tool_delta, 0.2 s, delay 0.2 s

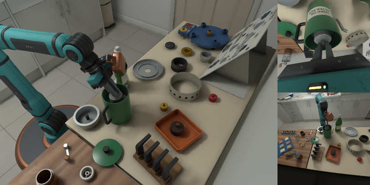R -124 602 547, 48 86 -18, 35 0 94, 13. Base. Camera 765, -3 74 67, 100 5 0

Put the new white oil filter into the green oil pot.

R519500531500500500496
